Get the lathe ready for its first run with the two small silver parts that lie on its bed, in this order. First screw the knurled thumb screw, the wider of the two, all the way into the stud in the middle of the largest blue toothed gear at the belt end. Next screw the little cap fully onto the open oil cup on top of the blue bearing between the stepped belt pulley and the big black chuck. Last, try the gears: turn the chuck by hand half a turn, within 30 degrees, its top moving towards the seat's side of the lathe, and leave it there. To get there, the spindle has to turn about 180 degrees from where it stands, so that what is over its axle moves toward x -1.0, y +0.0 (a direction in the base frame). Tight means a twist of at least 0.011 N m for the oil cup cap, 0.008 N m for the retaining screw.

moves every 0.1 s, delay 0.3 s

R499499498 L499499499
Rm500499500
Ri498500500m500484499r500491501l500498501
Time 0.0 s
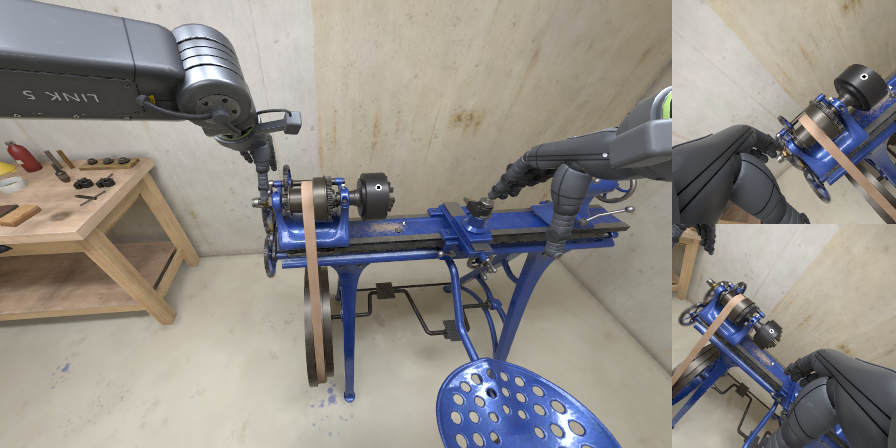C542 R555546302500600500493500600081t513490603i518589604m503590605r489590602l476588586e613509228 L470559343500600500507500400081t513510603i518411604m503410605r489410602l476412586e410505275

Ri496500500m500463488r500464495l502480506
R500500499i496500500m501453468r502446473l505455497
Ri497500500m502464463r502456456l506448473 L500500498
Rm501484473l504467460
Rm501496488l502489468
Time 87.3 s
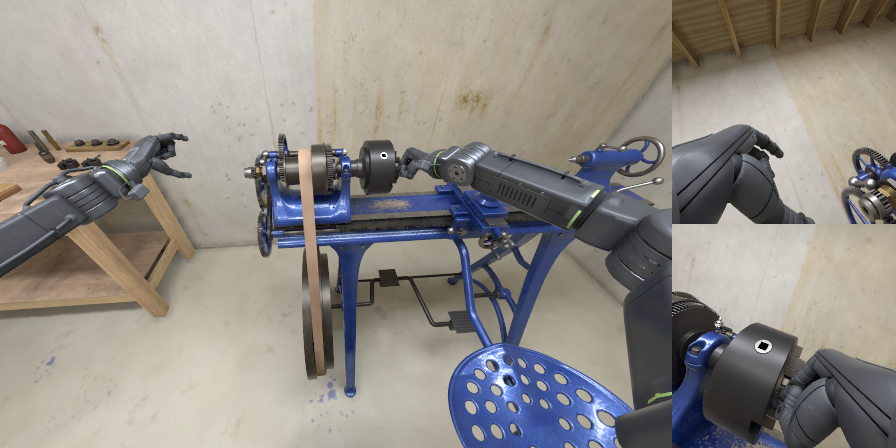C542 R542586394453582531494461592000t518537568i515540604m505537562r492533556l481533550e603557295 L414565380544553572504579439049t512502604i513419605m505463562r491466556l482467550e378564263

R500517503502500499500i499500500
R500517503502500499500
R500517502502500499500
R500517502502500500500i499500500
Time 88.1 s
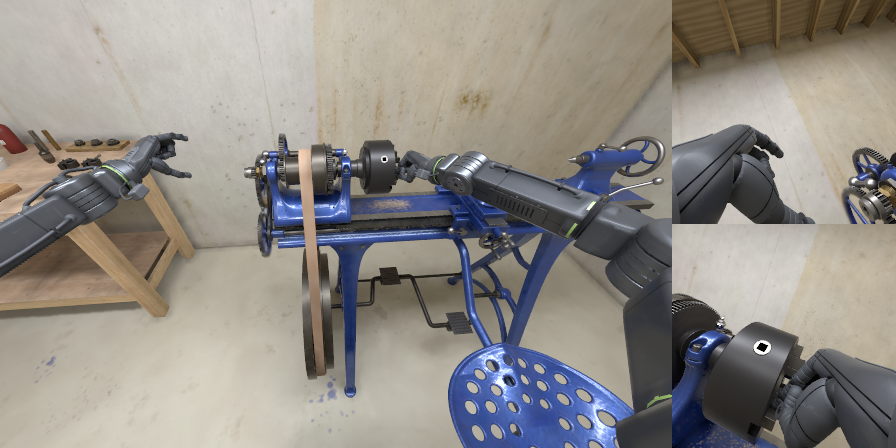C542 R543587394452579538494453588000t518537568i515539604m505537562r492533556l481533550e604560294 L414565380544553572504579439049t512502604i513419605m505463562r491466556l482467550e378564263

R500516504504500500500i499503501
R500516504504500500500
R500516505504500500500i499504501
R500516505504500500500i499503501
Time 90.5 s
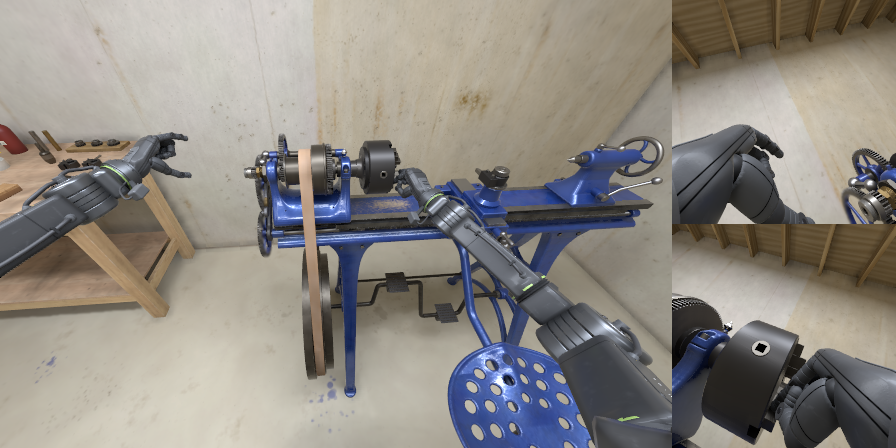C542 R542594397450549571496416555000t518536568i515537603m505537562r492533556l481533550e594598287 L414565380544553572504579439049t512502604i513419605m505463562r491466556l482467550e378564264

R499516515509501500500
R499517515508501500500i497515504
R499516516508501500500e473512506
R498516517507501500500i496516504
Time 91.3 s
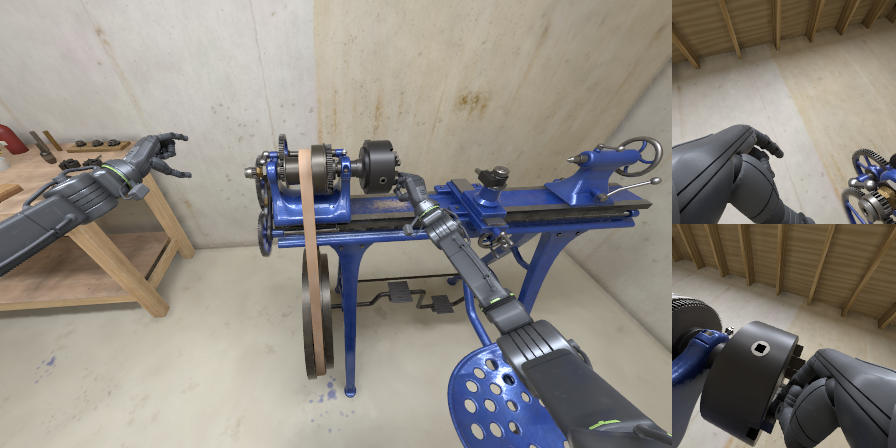C542 R542596400449531581498406535000t518537568i515536603m505537562r492533556l481533550e582608287 L414565380544553573504579439049t512502604i513419605m505463562r491466556l482467550e378564265

hold
hold
R499509515i496518504
Ri496519504
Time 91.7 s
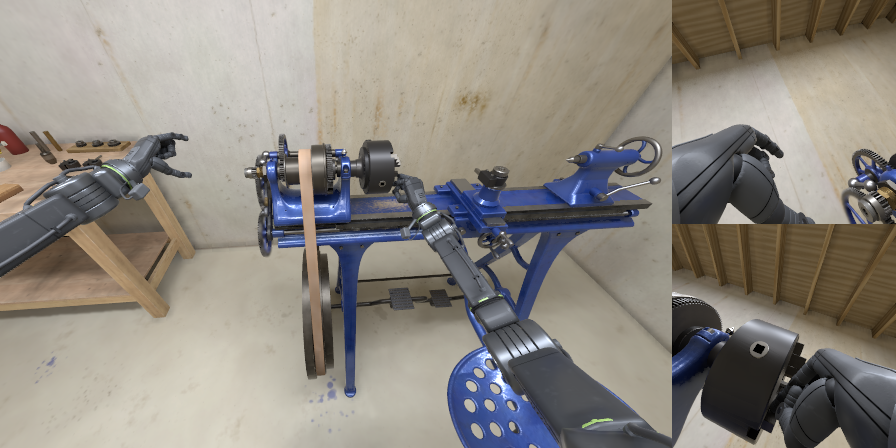C542 R542597401449525582499404529000t518537568i515536603m505537562r492533556l481533550e578609288 L414565380544553573504579439049t512502604i513419605m505463562r491466556l482467550e378564265

hold
Ri496519504
Ri496519504
R503505502497501499500i496520504
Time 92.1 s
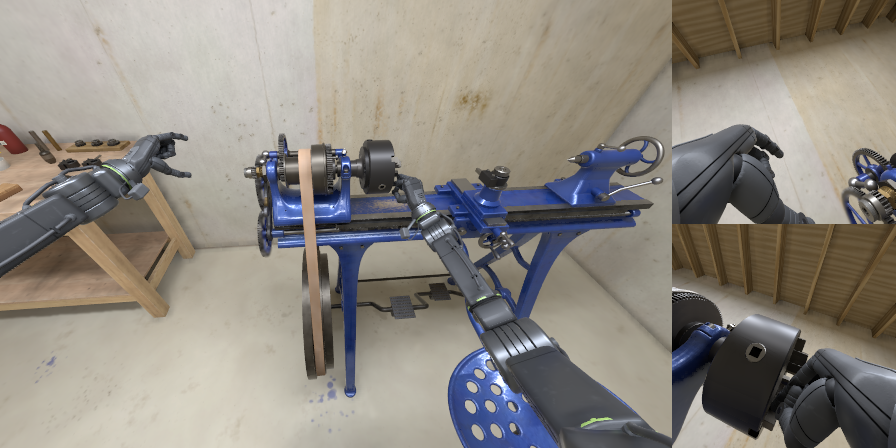C542 R542598401449526582499404529000t518537568i515537604m505537562r492533556l481533550e577608288 L414565380544553572504579439049t512502604i513419605m505463562r491466556l482467550e378564263

R508504495494501499500i496520504
R511499489488500499500i496519503
R512492486483500499500i497516502
R510487485479500499500i498506500
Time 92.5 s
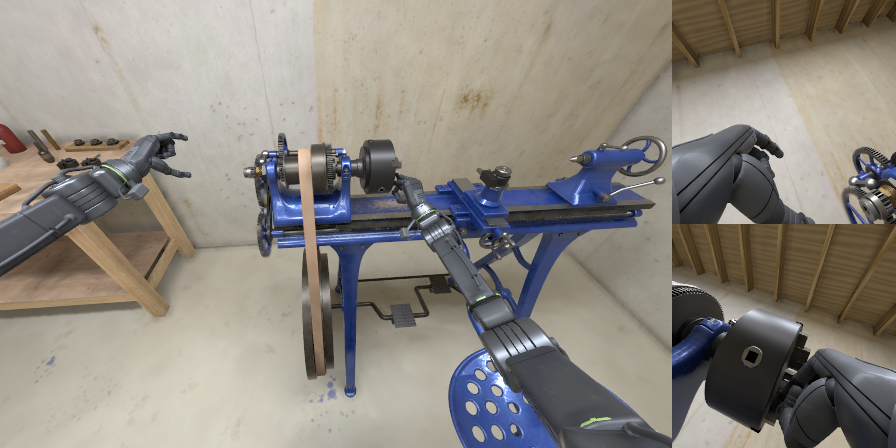C542 R543600400450529582498405532000t518537568i514545606m505537562r492533556l481533550e579608285 L414565379544554572504579439049t512502604i513419605m505463562r491466556l482467550e378564262

R507485486477500498500i501491499 L501498497
R504485489476500498500i502486498
R504486491475500498500i502485497 L499500499
R505487491475500498500i501493498
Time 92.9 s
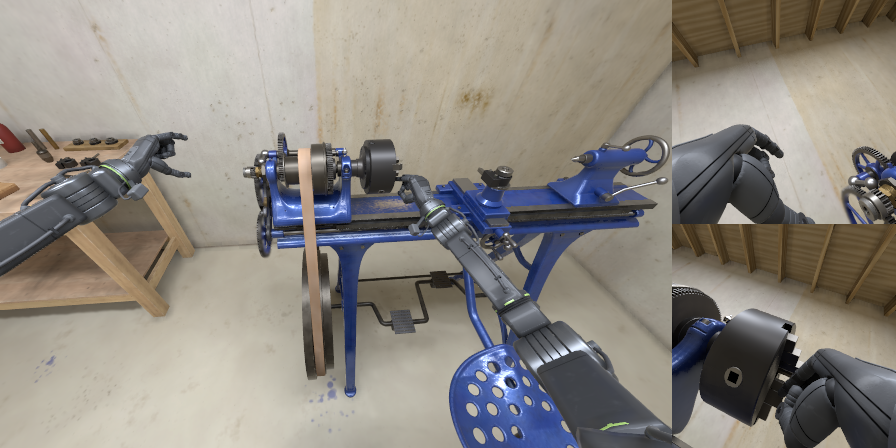C543 R545597396450546574497414551000t518537568i512557608m505537562r492533556l481533550e593601282 L414565379544554572504579439049t512502604i513419605m505463562r491466556l482467550e377564261

R507487491475500498500i501494498
R507487491475500497500
R507487492475500497500i501496499
R506486494475500497500
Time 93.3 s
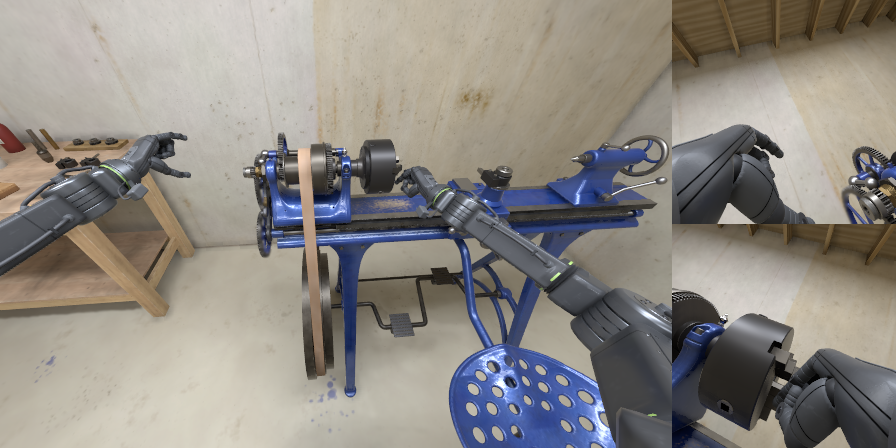C543 R546593393451565558495431573000t518537568i514542605m505537562r492533556l481533550e606579285 L414565379544554572504579439049t512502604i513419605m505463562r491466556l482467550e377564261

R505484498475501497500i500499500
R505480503475501497500i500501500
R503477506476501497500
R499475507476500498500i500501500
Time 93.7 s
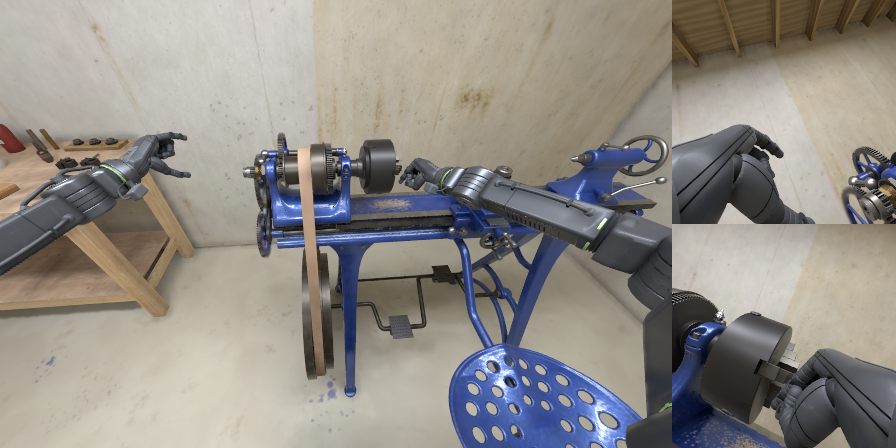C543 R547589391452580537494455589000t518537568i515539604m505537562r492533556l481533550e607554290 L414565379544554572504579439049t512502604i513419605m505463562r491466556l482467550e377564261

R495476507476499498500i500501501
R495479507478499499500
R495483505482499499500
R497489502489499500500i499501500
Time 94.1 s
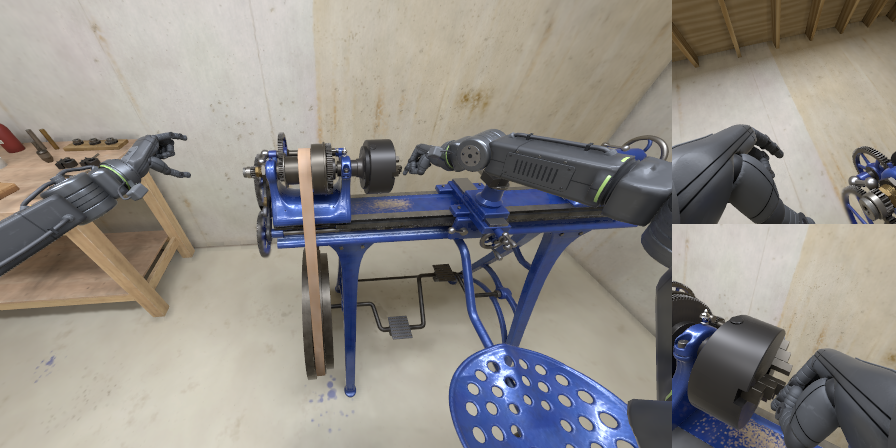C543 R548582393455588515494481598000t518537568i515538604m505537562r492533556l481533550e600542295 L414565379544554572504579439049t512502604i513419605m505463562r491466556l482467550e377564261

L501499498
R500498499498500500500
hold
hold
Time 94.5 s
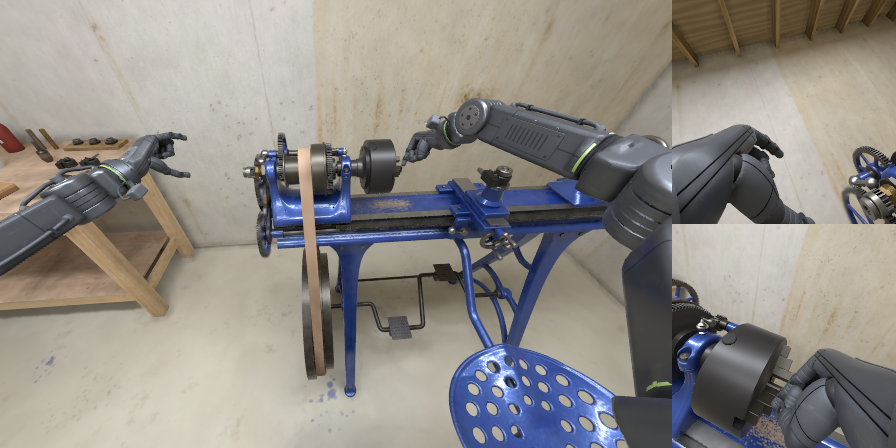C543 R547578394456590500493497600000t518537568i515540604m505537562r492533556l481533550e594541299 L414565379544554572504579439049t512502604i513419605m505463562r491466556l482467550e377564261

hold
R494503498502500500500e498498501
R489506497504500500500
R487506497505500500500
R489506498505500500500
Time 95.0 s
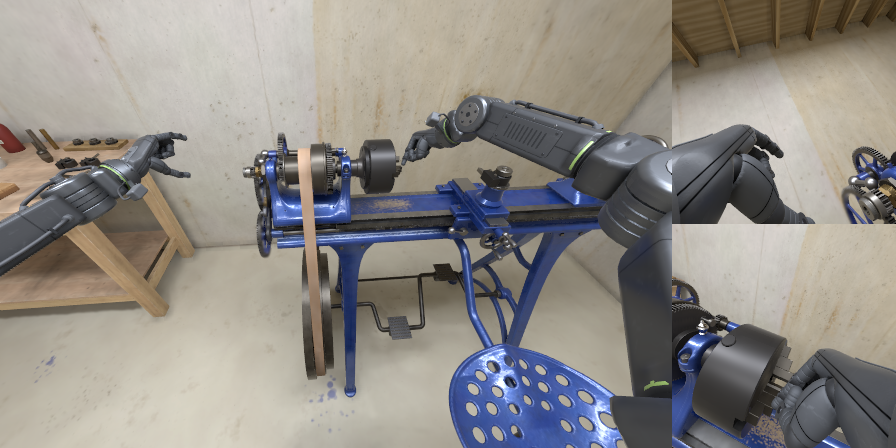C543 R547578394456590499493497600000t518537568i515540604m505537562r492533556l481533550e593541300 L414565379544554572504579439049t512502604i513419605m505463562r491466556l482467550e377564261

R493509497507500500500
R497512495510500501500
R500514494509500501500
R500516494i500503501
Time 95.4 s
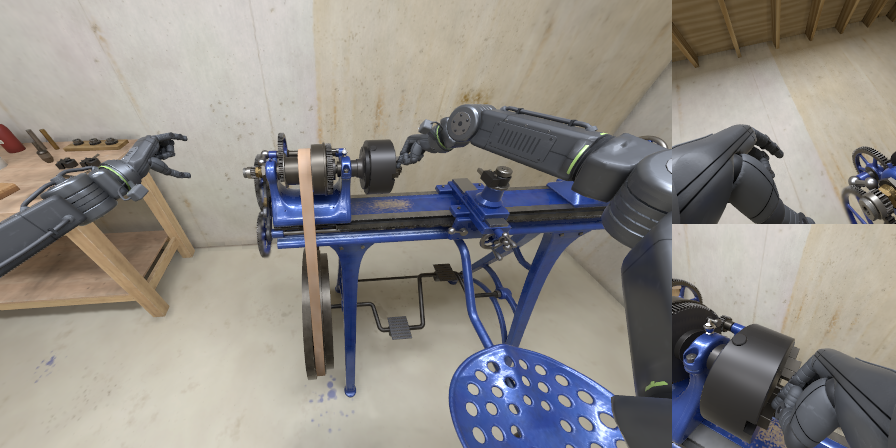C543 R543581394456590504493492599000t518537568i515540604m505537562r492533556l481533550e594541299 L414566379544554572504579439049t512502604i513419605m505463562r491466556l482467550e377564261

R500517497i500503501
Ri500502501
R499517501
Ri499500500
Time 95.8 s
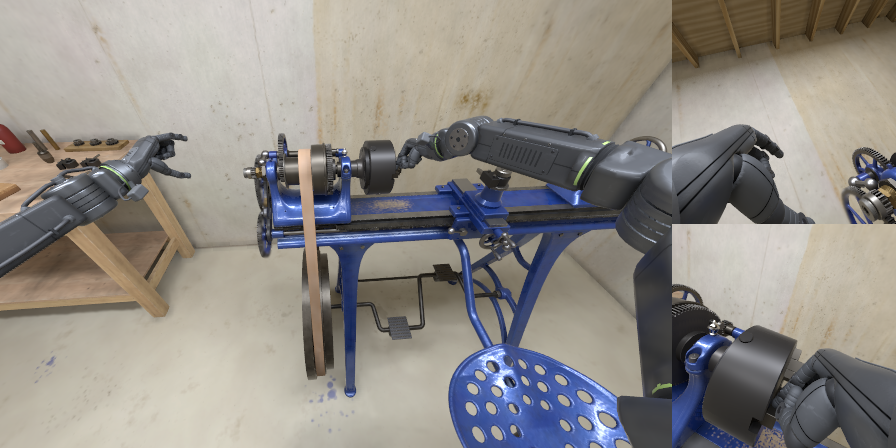C542 R543582394455588514493482598000t518537568i514543605m505537562r492533556l481533550e597541298 L414565379544553572504579439049t512502604i513419605m505463562r491466556l482467550e378564262

R499517501i500497499
Ri500497499
R499517500498500499500i500497499
R499517500i500497499
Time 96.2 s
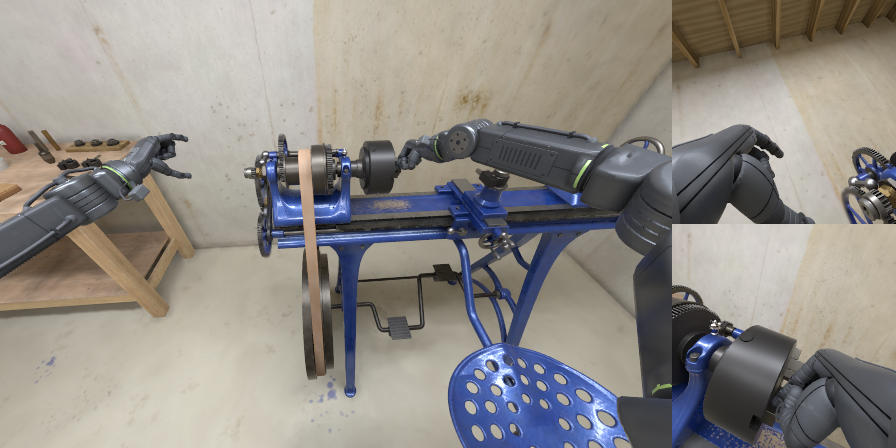C542 R543582395455588514493481598000t518537568i515542605m505537562r492533556l481533550e597542299 L414566379544553572504579439049t512502604i513419605m505463562r491466556l482467550e378564263

hold
R500517499499500499500
R500517499i499499500
hold
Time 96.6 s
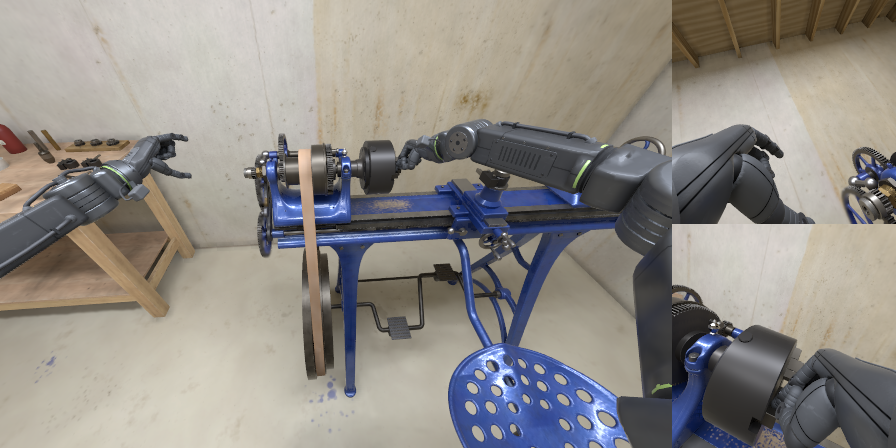C542 R543582395455588515494481598000t518537568i515540604m505537562r492533556l481533550e597542299 L414566379544554572504579439049t512502604i513419605m505463562r491466556l482467550e378564263

R500517499499499499500
Ri500499500
R500517499
R500517499499500499500
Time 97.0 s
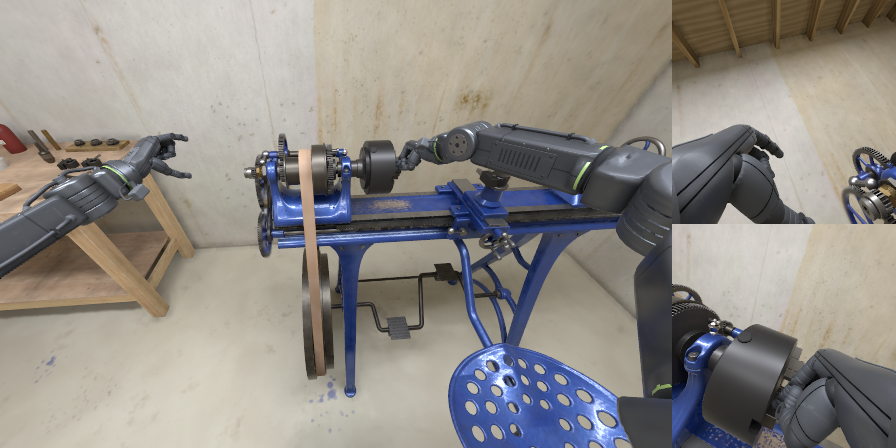C542 R543583395455588515494480598000t518537568i515539604m505537562r492533556l481533550e597542299 L414566379544553572504579439049t512502604i513419605m505463562r491466556l482467550e378564263

R500517499500500499500i499500500
R500517499501500499500i499501500
R500517499501500500500
R500516500502500500500
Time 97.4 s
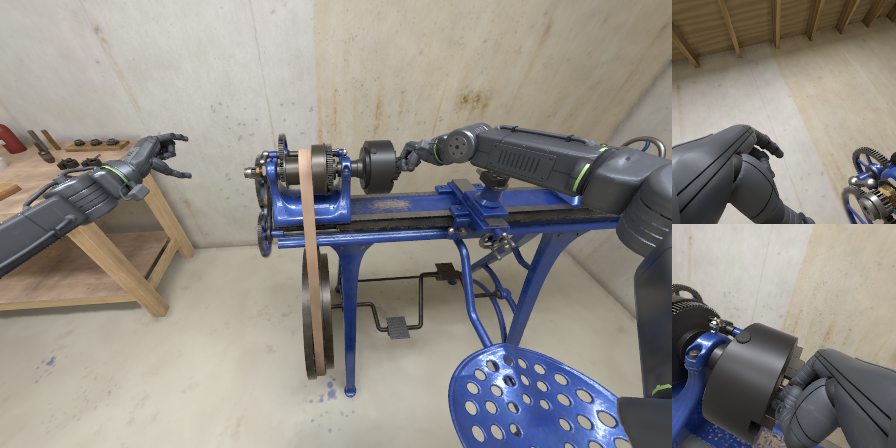C542 R543583395455588516493478597000t518537568i515539604m505537562r492533556l481533550e597542298 L414566379544554572504579439049t512502604i513419605m505463562r491466556l482467550e378564263

R500516499502500500500
R500516499502500499500e499499500
R500516499503500499500
R500516500503500499500i499503501
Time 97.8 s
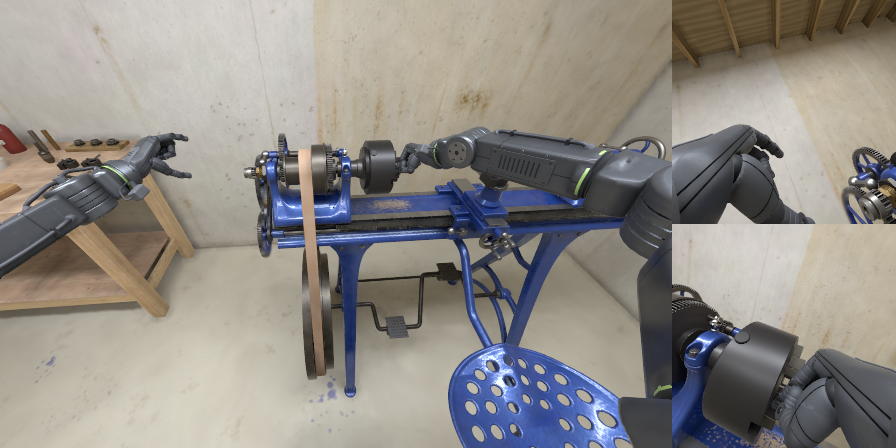C542 R542584395454587520494475597000t518536568i515537604m505537562r492533556l481533550e598543298 L414566379544554572504579439049t512502604i513419605m505463562r491466556l482467550e378564263

R500516500504500500500
R500516500504500500500e501506501
R500516501504500500500i499504501e502509500
R500516501504500500500e503512500
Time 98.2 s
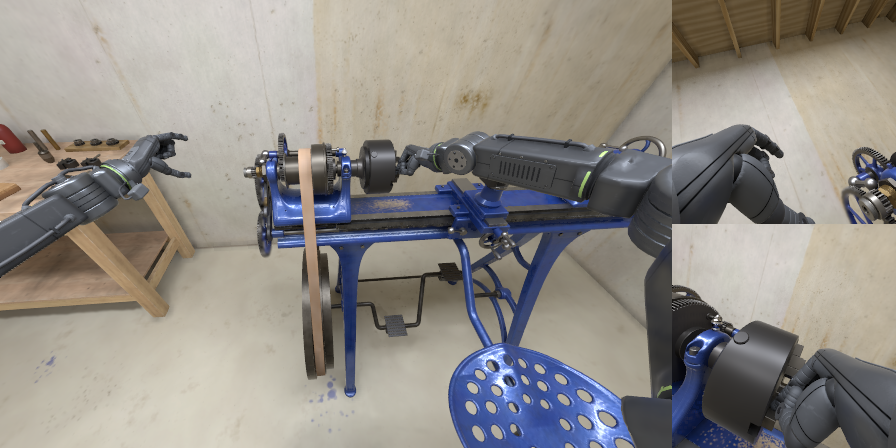C542 R542585394454586524494470595000t518536568i515538604m505537562r492533556l481533550e598541297 L414565379544554572504579439049t512502604i513419605m505463562r491466556l482467550e378564263

R500516501504500500500
R500516501505500500500i498505502
R499516501505500500500
R499516502505500500500i498506502
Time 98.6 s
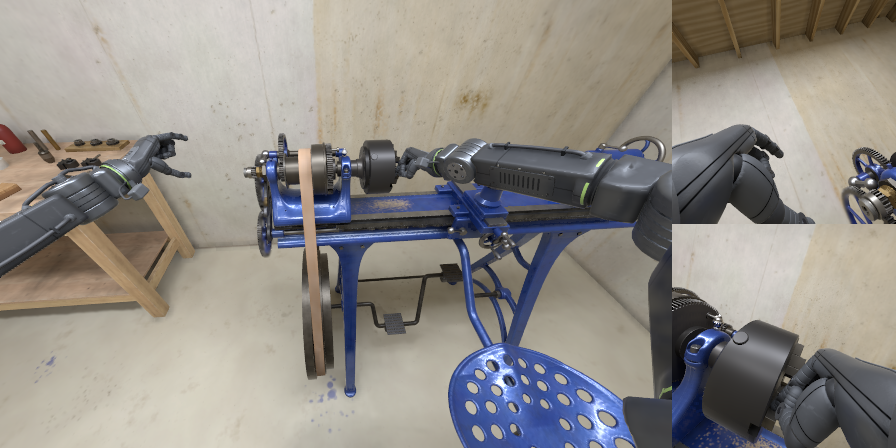C542 R542586394454583530494463593000t518536568i515537604m505537562r492533556l481533550e600543297 L414565379544554572504579439049t512502604i513419605m505463562r491466556l482467550e378564263

R499516503505500500500
R499516503506500500500i498506502
R499516503506500500500i498507502
R499516504507500500500
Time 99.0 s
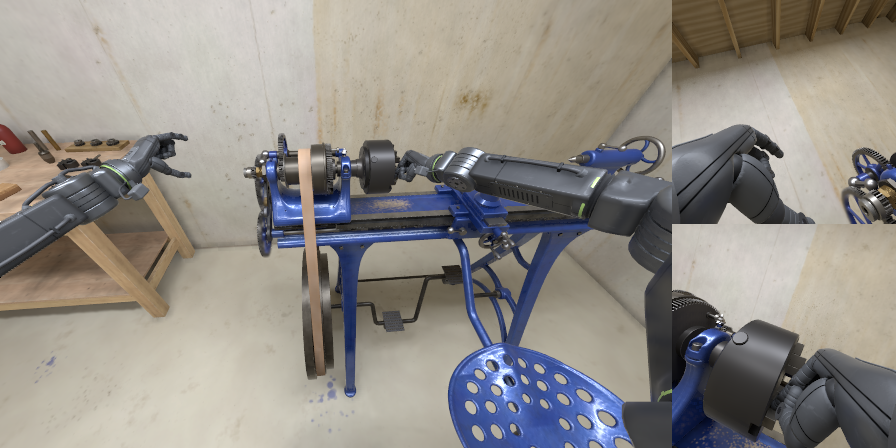C542 R542587394453581536494457590000t518537568i515539604m505537562r492533556l481533550e602549296 L414565379544553572504579439049t512502604i513419605m505463562r491466556l482467550e377564263

R499516505507500500500
R499516505507500500500i498507502
R499516505507500500500i498508502
R499516505507500500500
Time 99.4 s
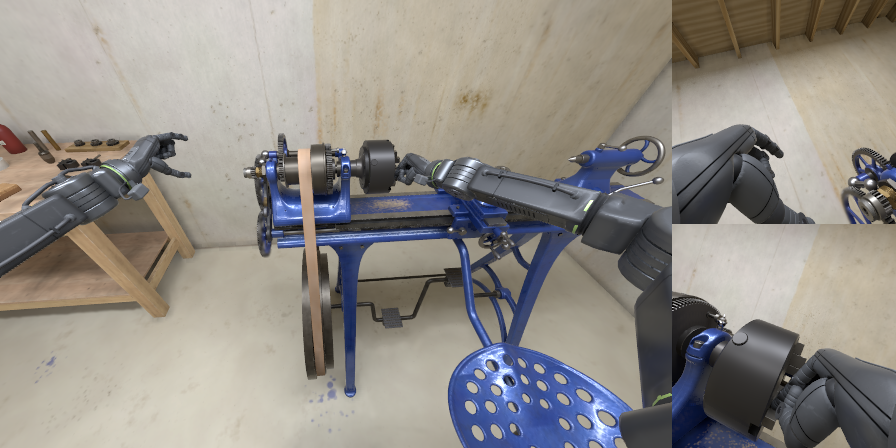C542 R542588394453577542494449586000t518537568i515539604m505537562r492533556l481533550e604558294 L414565379544553572504579439049t512502604i513419605m505463562r491466556l482467550e377564263

R498516506508500500500i498509502
R499516506508501501500
R498516507508501501500
R499516507508501501500
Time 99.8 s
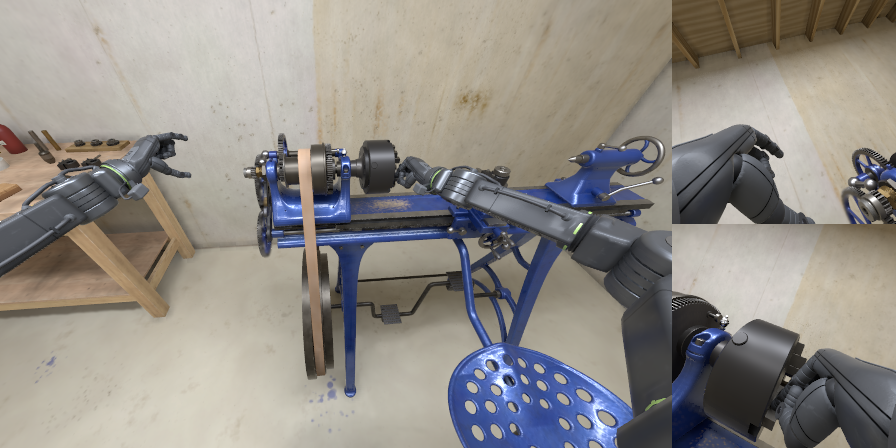C542 R542590395452573549494441581000t518537568i515538604m505537562r492533556l481533550e605567292 L414565379544553572504579439049t512502604i513419605m505463562r491466556l482467550e377564263

R498516508509500500500
R498516508509500500500
R498516509509500500500
R499516509508501500500
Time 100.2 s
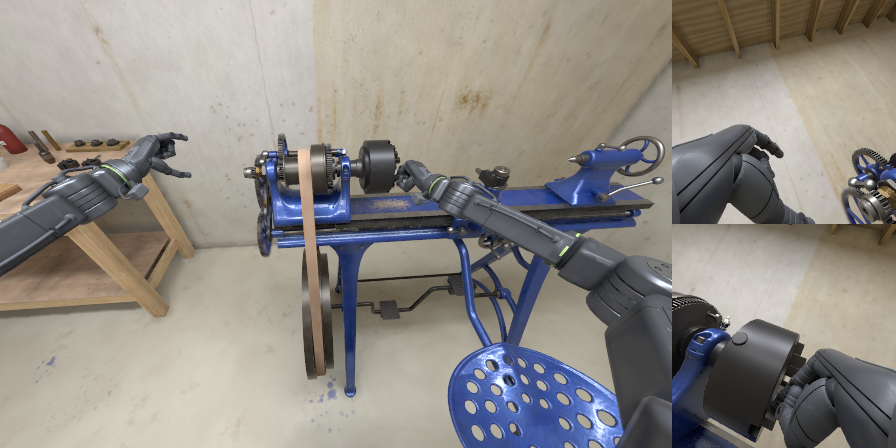C542 R542591395451566557495433574000t518537568i515538604m505537562r492533556l481533550e603577291 L414565380544553572504579439049t512502604i513419605m505463562r491466556l482467550e377564263

R499515509506501500500
Ri497511503
hold
hold
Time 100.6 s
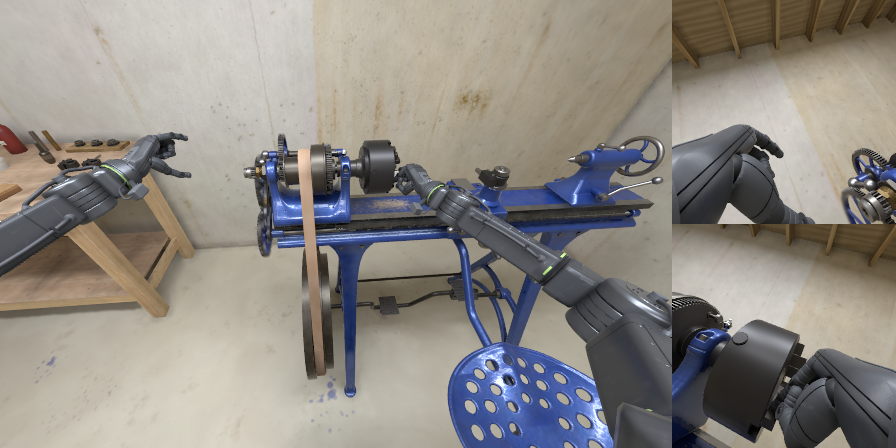C542 R542592396451559564495425566000t518537568i515538604m505537562r492533556l481533550e600587289 L414565380544553572504579439049t512502604i513419605m505463562r491466556l482467550e377564263

Ri497512502
Ri497513502
hold
R503504501496501500500
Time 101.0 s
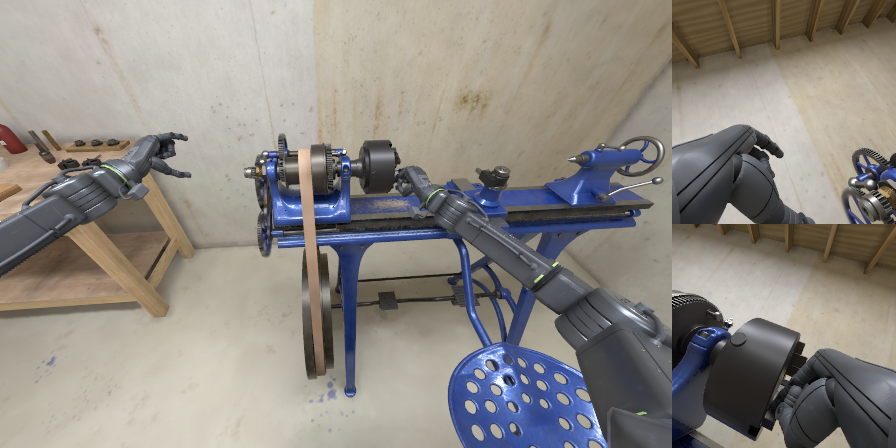C542 R542594396451558565495424564000t518537568i515538604m505537562r492533556l481533550e600588288 L414565380544553572504579439049t512502604i513419605m505463562r491466556l482467550e377564263

R508500494493501500500i497513502
R516491483492501499500i497514502
R524480472492500499500
R529471464i500499500 L501498496
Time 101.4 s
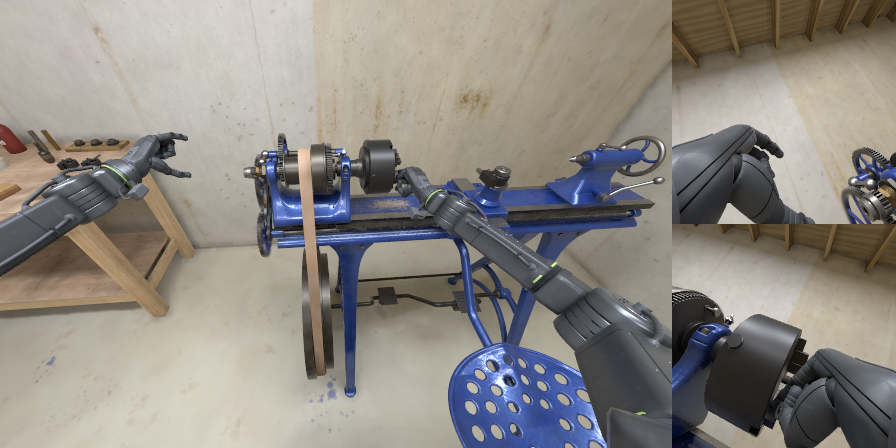C542 R542595396451560564495425566000t518537568i514540605m505537562r492533556l481533550e601586287 L414565379544554572504579439049t512502604i513419605m505463562r491466556l482467550e377564262

R530467461i501493498e535459473
R530466462498500500500i501492498e532461469
R529466464498500500500
R525471469 L500500500
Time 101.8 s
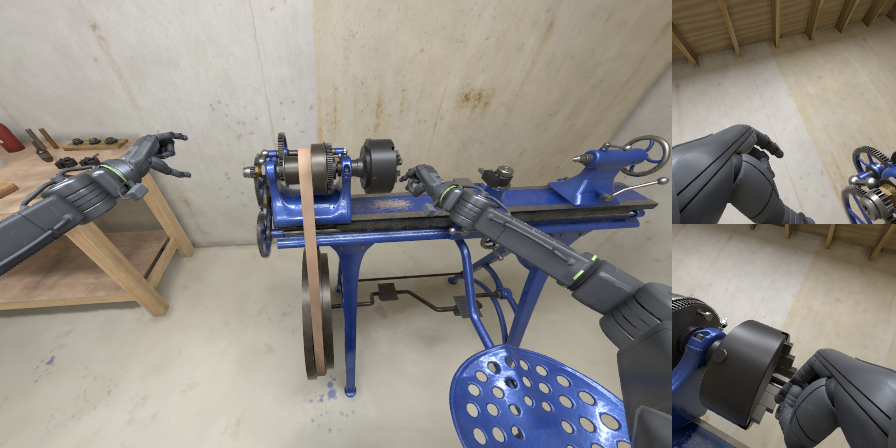C543 R549588386452565559495430571000t518537568i513547606m505537562r492533556l481533550e613574278 L414565378544554572504579439049t512502604i513419605m505463562r491466556l482467550e377564261

R521476474
R514484482
hold
hold
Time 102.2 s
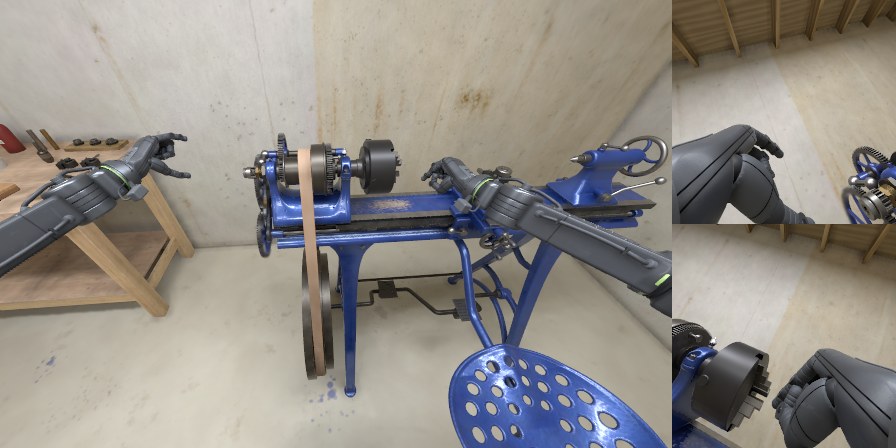C543 R558578375452566559495431573000t518537568i514541605m505537562r492533556l481533550e621564268 L414566379544554572504579439049t512502604i513419605m505463562r491466556l482467550e377564261

hold
hold
hold
hold
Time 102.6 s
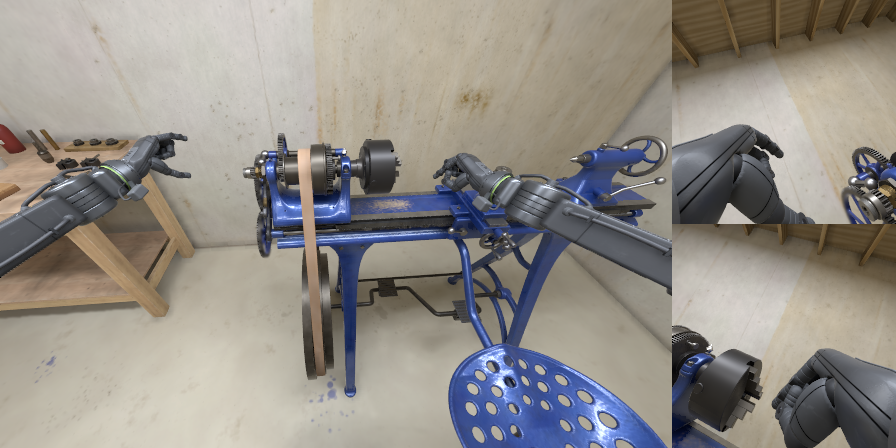C543 R561575372452566558495432573000t518537568i514540605m505537562r492533556l481533550e622562266 L414566379544554572504579439049t512502604i513419605m505463562r491466556l482467550e377564261

Rt500501504i500505501m500500502
Rt499496521i499519504m499501515r500499508l501499503
Rt497477535i500536503m498518534r499506529l501497517
Rt495457531i502541499m498538539r498528544l498516537
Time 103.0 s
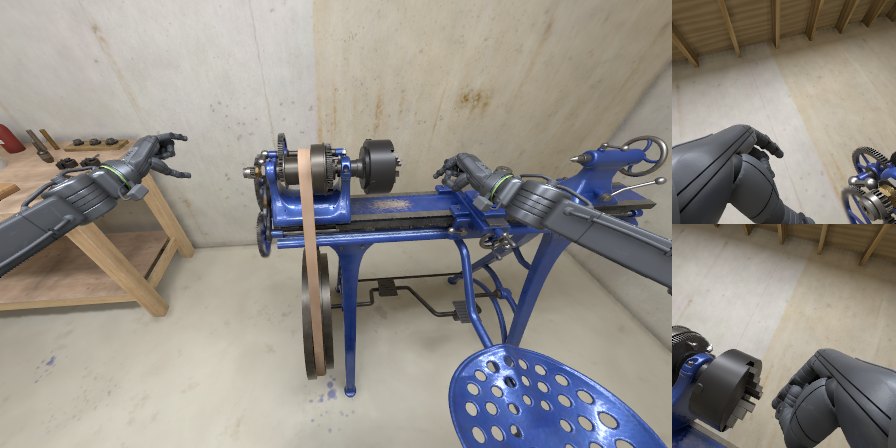C543 R561575372452566558495432573000t518537568i514541605m505537563r492533556l481533550e622562266 L414566379544554572504579439049t512502604i513419605m505463562r491466556l482467550e377564261

Rt496459517i502528498m499546528r498551537l493544536
Rt498472502i503519496m500537510r499547518l493554519
Rt500488497m500521500l497538501
Rr500513498l501518494
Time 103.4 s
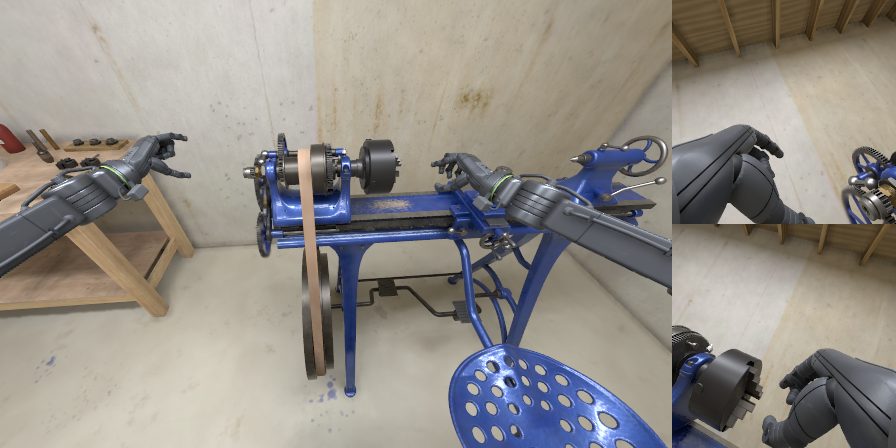C543 R561575372452566558495432573059t513502606i515579607m503569605r490557600l479546587e622562266 L414566379544554572504579439049t512502604i513419605m505463562r491466556l482467550e377564261

Rr500508499l501508496
Rt500499500m500501500
hold
hold
